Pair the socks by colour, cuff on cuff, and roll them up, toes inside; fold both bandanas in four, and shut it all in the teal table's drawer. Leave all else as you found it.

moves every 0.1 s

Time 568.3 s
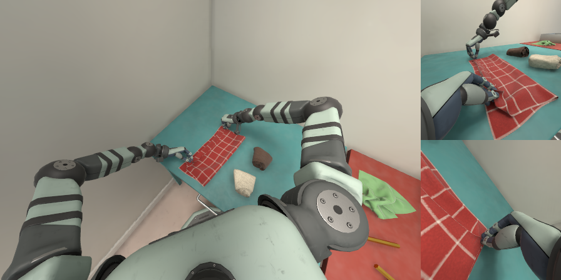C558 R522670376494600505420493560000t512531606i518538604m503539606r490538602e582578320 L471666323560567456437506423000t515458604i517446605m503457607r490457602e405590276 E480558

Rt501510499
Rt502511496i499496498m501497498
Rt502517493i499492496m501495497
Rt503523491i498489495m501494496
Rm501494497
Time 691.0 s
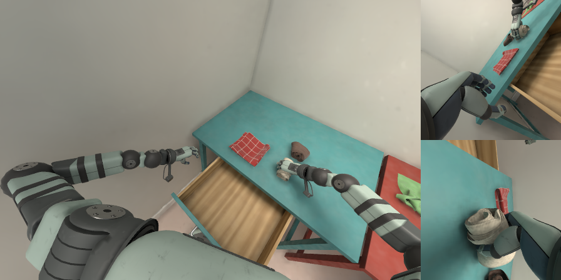C552 R596670332525588540415500553030t513515605i518558606m504558605r489554602e618600239 L476650338528594519423534446040t513487604i518434605m503434606r489434603e385588285 E518552

R498485498r500498500
R497484498
R491484496500500501500i500498499
R484483494
R481482494t499503500i500499500
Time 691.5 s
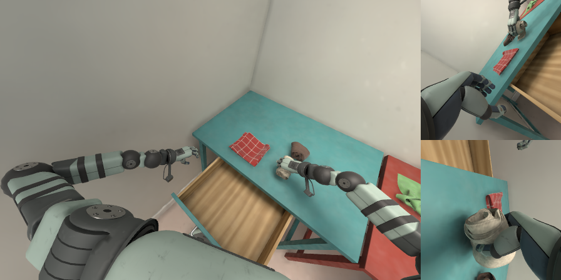C552 R591662330524588540415500553029t513516605i518557605m504557605r489553603e619597237 L476650338528594519423534446040t513487604i518434605m503434606r489434603e385588285 E518552

R480482493
R480482493
R479483493i500499500m500499500r501498499
R475490493t500503499
R470498494501501500500r500497500e496509505
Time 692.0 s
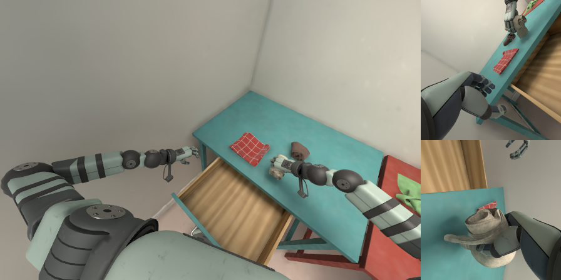C552 R579654327525588540415500553027t513517605i518557605m504557605r490553602e620594237 L476650338528594519423534446040t513487604i518434605m503434606r489434603e385588285 E518552

R468501494m500499500
R468502494500502499500i500498500r500498500
R467502494
R467501493501501500500
R468501493501501500500
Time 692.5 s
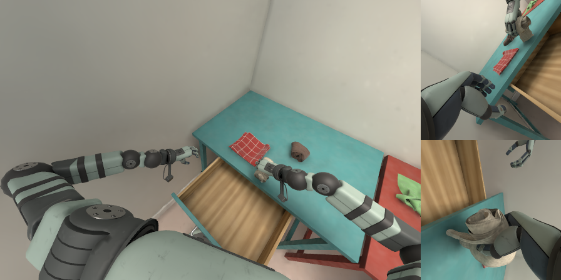C552 R561655324526588540417499555026t513517604i518556606m504556605r489552603e617599242 L476650338528594519423534446040t513487604i518434605m503434606r489434603e385588285 E518552

R468502494501502500500e489513514
R468502494501502499500e487515515
R468502493
R467502493500501500500
R468503493501502500500
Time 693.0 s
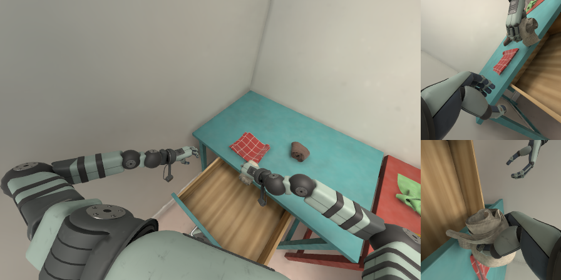C552 R543656321528587541419499558026t513517604i518556606m504556605r489552603e611606251 L476650338528594519423534446040t513487604i518434605m503434606r489434603e385588285 E518552

R473508495501502499500
R478517496501502499500e484519506
R480520497502502499500e485521501
R481522496502501499500e485519501
R481521497502501499500e485516503
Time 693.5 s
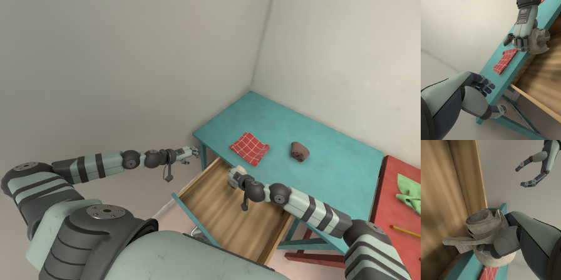C552 R531666319531585542420500561026t513517604i518556606m504556605r489552603e603615254 L476650338528594519423534446040t513487604i518434605m503434606r489434603e385588285 E518552

R480521497502502499500
R479520497502502499500e484506513
R481520497502501499500e484498521
R489522499e487494520
R496524501e490494515
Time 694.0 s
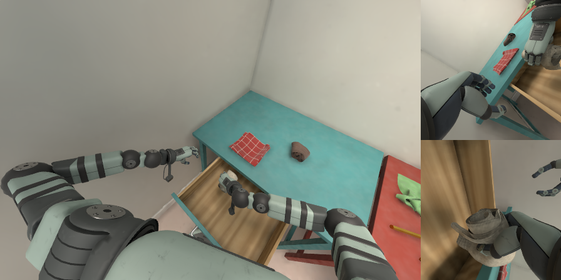C552 R523677319534584543422500562026t513517604i518556606m504556605r489552603e595617262 L477650338528594519423534446040t513487604i518434605m503434606r489434603e386588285 E518552

R500525502e490496512
R501525502
R501525502
R500524501
R500515500
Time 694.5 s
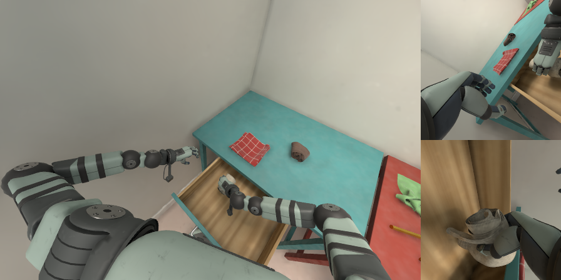C552 R522692320534584543422500562026t513517604i518556606m504556605r489552603e589618265 L477651338528594519423534446040t513487604i518434605m503434606r489434603e386588285 E518552

hold
hold
hold
hold
hold
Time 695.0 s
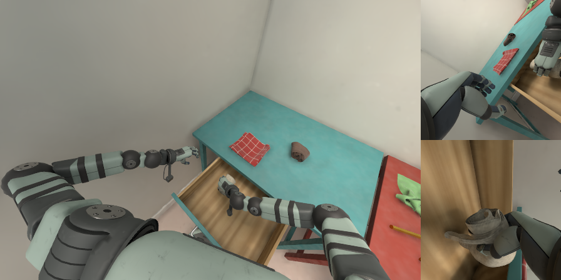C552 R522693320534584543422500562026t513517604i518556606m504556605r489552603e588619265 L476651338528594519423534446040t513487604i518434605m503434606r489434603e386588285 E518552

R501500499
hold
R501500499
hold
hold
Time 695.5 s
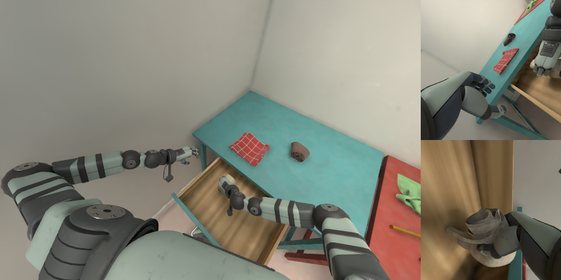C552 R523693320534584543422500562026t513517604i518556606m504556605r489552603e588619265 L476651338528594519423534446040t513487604i518434605m503434606r489434603e386588285 E518552

hold
hold
hold
hold
hold
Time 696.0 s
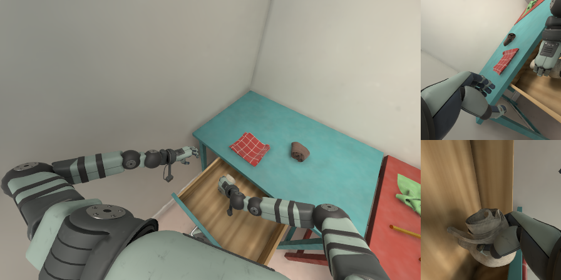C552 R523693320534584543422500562026t513517604i518556606m504556605r489552603e588619265 L477651338528594519423534446040t513487604i518434605m503434606r489434603e386588285 E518552

hold
hold
hold
hold
hold
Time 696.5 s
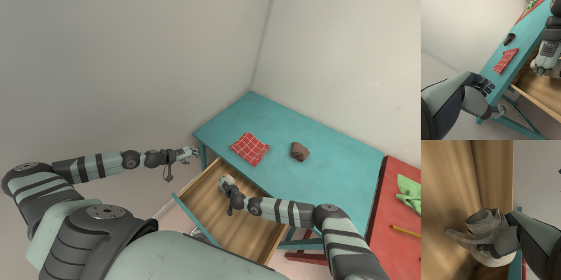C552 R523693320534584543422500562026t513517604i518556606m504556605r489552603e588619265 L477651338528594519423534446040t513487604i518434605m503434606r489434603e386588285 E518552

hold
hold
hold
hold
hold
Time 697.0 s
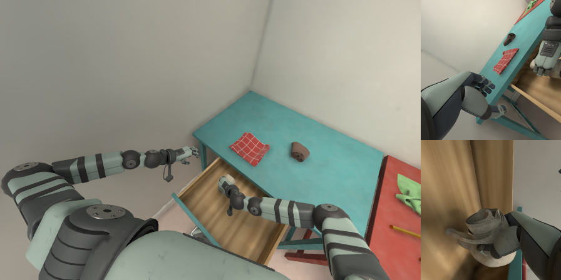C552 R523693320534584543422500562026t513517604i518556606m504556605r489552603e588619265 L477651338528594519423534446040t513487604i518434605m503434606r489434603e386588285 E518552

hold
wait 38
R506504495
R512508492
R515509491500501500500
R514509491
